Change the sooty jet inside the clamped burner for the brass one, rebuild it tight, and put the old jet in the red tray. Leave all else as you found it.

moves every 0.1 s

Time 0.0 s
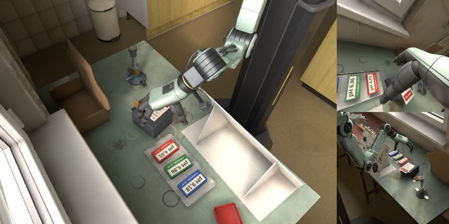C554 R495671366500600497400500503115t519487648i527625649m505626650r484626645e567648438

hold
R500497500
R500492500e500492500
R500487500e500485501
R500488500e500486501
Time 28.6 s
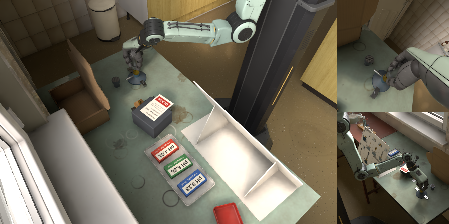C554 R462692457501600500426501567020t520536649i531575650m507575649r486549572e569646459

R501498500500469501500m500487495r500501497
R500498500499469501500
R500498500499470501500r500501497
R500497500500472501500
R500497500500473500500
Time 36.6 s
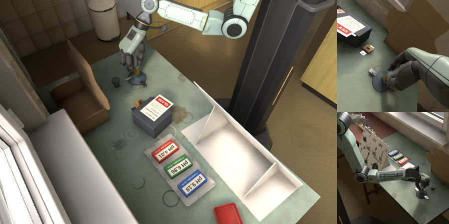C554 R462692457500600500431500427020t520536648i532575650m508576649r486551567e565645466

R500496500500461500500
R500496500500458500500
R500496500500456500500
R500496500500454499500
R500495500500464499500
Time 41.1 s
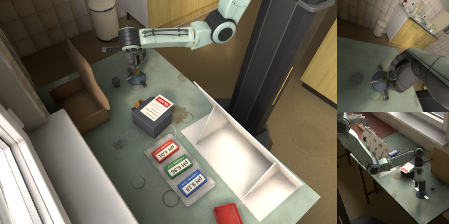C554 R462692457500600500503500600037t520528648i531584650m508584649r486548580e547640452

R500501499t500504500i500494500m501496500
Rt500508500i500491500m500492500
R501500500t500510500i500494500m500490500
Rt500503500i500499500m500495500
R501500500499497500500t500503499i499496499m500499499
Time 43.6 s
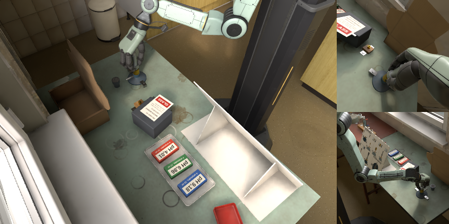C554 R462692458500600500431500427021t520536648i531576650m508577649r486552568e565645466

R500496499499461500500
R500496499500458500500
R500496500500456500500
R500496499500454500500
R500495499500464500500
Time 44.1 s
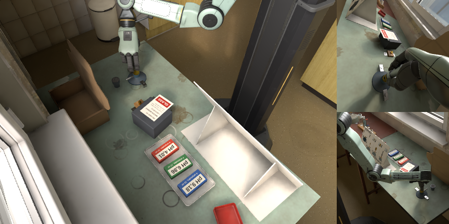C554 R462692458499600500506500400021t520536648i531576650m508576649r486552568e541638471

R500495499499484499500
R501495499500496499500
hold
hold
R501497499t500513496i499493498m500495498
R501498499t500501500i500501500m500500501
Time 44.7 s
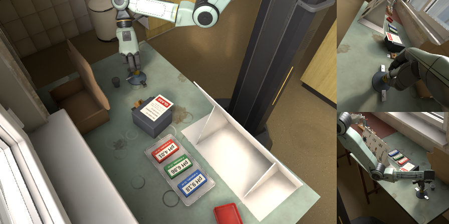C554 R462692458500600499515499401022t520535648i531576650m508577649r486552568e537636471

Rt500499500m500501500
R501499500500504500500i500501500
R501500500500521500500t500500499i500501500m500501499
R501501500501538500500i500501500m500501500
R502501500500544500500t501497500i500505500m500505500r500500501
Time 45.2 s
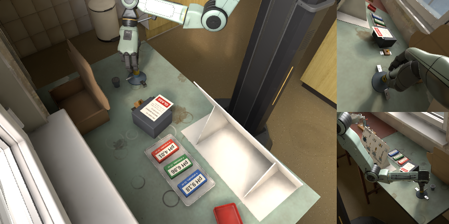C554 R462691457500600500476500403027t520533648i531578650m508579649r486552568e545640470

R502501500500545500500t500495500i500506500m500506500r500498505
R501501500500543500500m500504500r500499506
R500501499500538500500r500499506
R501501499501535500500r500499506
R501501500501534501500r500498505
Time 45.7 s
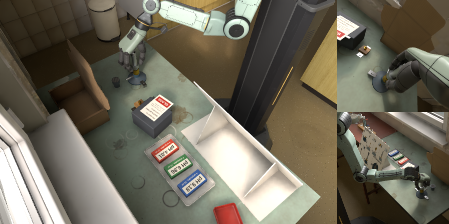C554 R462691457501600499420501440037t520528648i531584650m508584649r486550576e567645465

R501501500500531501500r500498504
R501501500500529501500
R501501500501528500500
R500500500501528500500
R500500499501527500500
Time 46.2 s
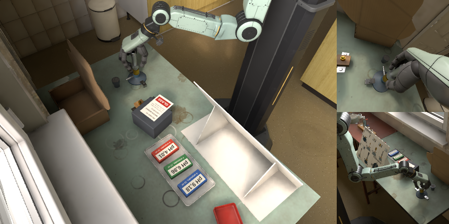C554 R462691457501600499400501498037t520528648i531584650m508584649r486548580e577646463

R500500499501527500500
R500501500500527500500
R500501500500528500500
R500500499500529500500
R500500499501530500500
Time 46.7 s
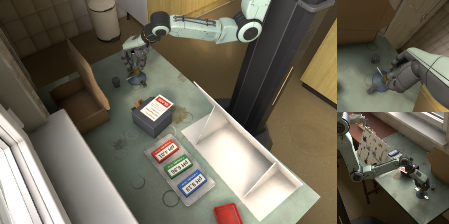C554 R462692457500600499414500550037t520528648i531584650m508584649r486548580e576646462

R500500500501530500500
R500500500500533499500
R499501499500536499500
R499501499500538499500
R499500499500540499500
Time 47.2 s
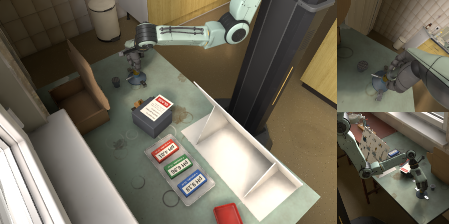C554 R462692457499600499465500594037t520528648i531584650m508584649r486548580e561644456

R499500500500543499500
R500500500500534499500
R500500499500516498500
R500500500
hold
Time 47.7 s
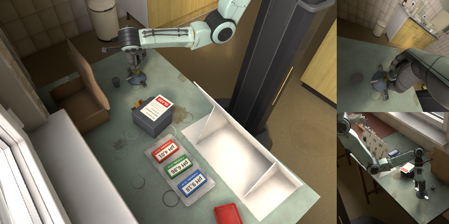C554 R462692457500600500503500600037t520528648i531584650m508584649r486548580e547640452

hold
R500500500499500500500t500502501i500496500m500498501
Rt500506501i500493500m500494501
Rt500509500i500490500m500491500
R500500500i499494500m500494500
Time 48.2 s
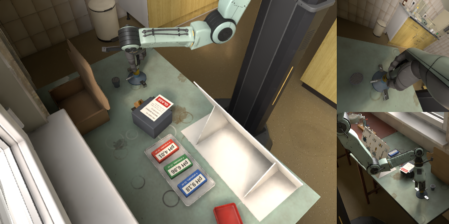C554 R462692457500600499503501600025t520533649i532577651m508577650r486548580e547640452

Rt500500499i499498500m500499500
R500500499500497500500t501510498i499494498m500495498r500500499
R500500499500481500500t502521494i498489496m499490495r500500496
R500500500500464501500t503528491i498485495m499487494
R501499500500458501500r500500496
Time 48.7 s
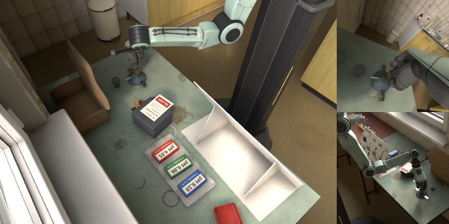C554 R462692457501600499475501597022t520535648i531576650m507576649r486548576e555643454

R501498500500460501500t502527491m500487495r500500497
R500498500500462501500i498485495r500500497
R500498500500464501500t501526491r500501497
R500498500499467501500
R500498500499469501500r500501497
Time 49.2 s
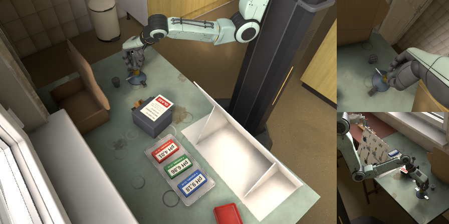C554 R462692457501600500417501556021t520536648i532576650m508576650r486549572e573646461

R500498500500471501500
R500498500500472501500r500501497
R500498500499472501500
R500497500499473501500
R500497500500473501500r500502499
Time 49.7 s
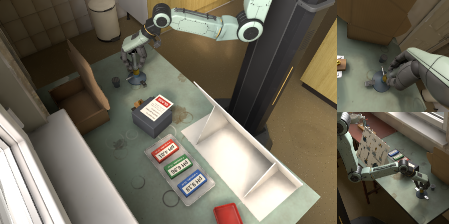C554 R462692457500600499400500500021t520536648i532576650m508576650r486550568e578646462

R500497499500472500500
R500497499500472500500
R500497500500473501500
R500497500500472500500
R500497500500469500500
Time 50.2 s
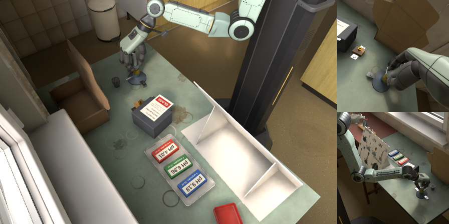C554 R462692458500600500415500447021t520536648i532576650m508576650r486552567e571646464

R500497500499467500500
R500497500499465500500
R500496499500461500500
R500496499500458500500
R500496500500456500500
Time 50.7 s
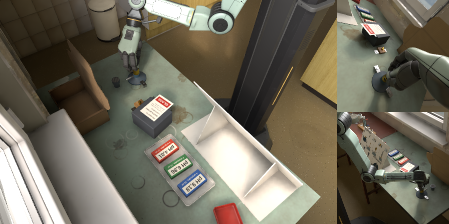C554 R462691458499600499473499404021t520536648i532576650m508576650r486552567e552642469

R500496500500454499500
R501498499500464499500
R500499499500483499500
R501500500
hold
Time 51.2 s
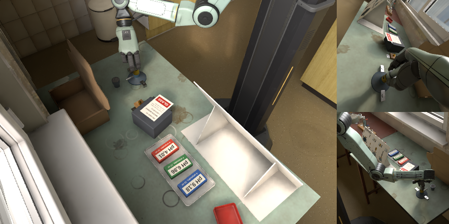C554 R462690457500600499514499401021t520536648i532576650m508576650r486552567e537636471

hold
R500494500500504500500
R500488500500508500500
R501481500500512500500
R501476500500515500500
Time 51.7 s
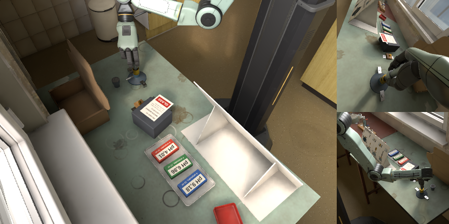C554 R462684457500600499500499400021t520536648i532576650m508576650r486552567e540637471

R500474500500517500500
R499476501500518500500
R495484504500518499500
R491494508500518499500
R488507512500518500500
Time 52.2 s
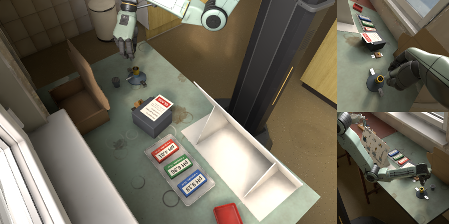C554 R459676460500600500466500406021t520536648i532576650m508576650r486552567e545640471

R484517515500518500500
R482521517500517500500
R481522518501517501500
R481523517501518501500
R482522517501518501500
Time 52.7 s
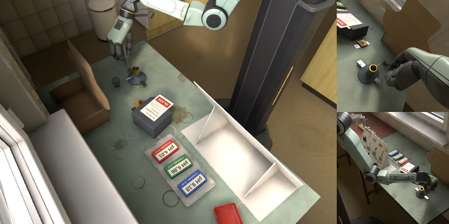C554 R449689469501600499436500423021t520536648i532576650m508576650r486552567e546640472

R483521517501517501500
R483521516501517501500
R485520513501514501500
R488519511501511501500
R493518507501507501500
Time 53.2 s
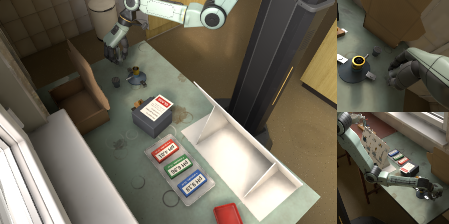C554 R441699476501600500419501442021t520536648i532576650m508576650r486552567e545639473

R497515503501503501500
R499508501500501501500
R500502500
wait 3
R500500500
hold
